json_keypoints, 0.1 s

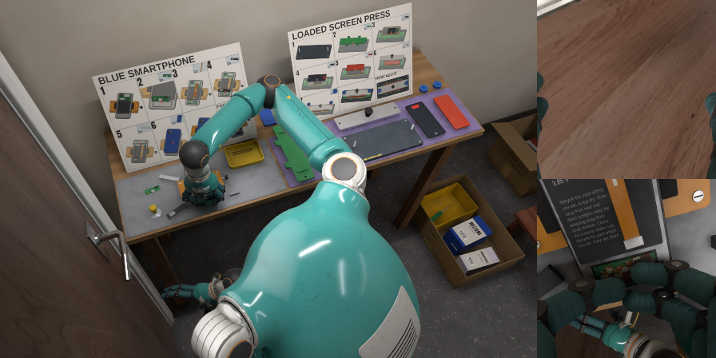R 409 -27 820, 0 -1 -100, -69 -72 0, 0, tips 0 -9 129, 12 11 130, -12 4 129. L 313 204 593, 47 53 -71, -80 -8 -59, 126, tips 0 75 145, 12 -74 147, -12 -74 147. Base. Camera -115 340 1903, 34 -42 -84, -77 -63 1
{"right": {"points": [408.8, -25.7, 939.5, 415.9, -19.4, 819.5, 402.1, -33.9, 819.6], "thumb": [0.0, -9.0, 128.8], "index": [11.5, 11.4, 130.3], "middle": [-11.5, 4.1, 129.4]}, "left": {"points": [256.8, 141.4, 678.3, 254.7, 198.8, 550.2, 372.1, 210.0, 636.5], "thumb": [0.0, 75.1, 145.5], "index": [11.5, -74.1, 146.5], "middle": [-11.5, -74.1, 146.5]}, "base": [0.0, 0.0, 0.000]}

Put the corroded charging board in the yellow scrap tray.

{"right": {"points": [408.0, -26.0, 940.4, 415.1, -19.6, 820.4, 400.9, -34.5, 820.5], "thumb": [0.0, -7.4, 127.6], "index": [11.5, 7.5, 129.4], "middle": [-11.5, 3.0, 129.1]}, "left": {"points": [256.9, 141.3, 678.4, 254.8, 198.8, 550.2, 372.1, 209.9, 636.5]}, "base": [-0.1, 0.1, 0.000]}
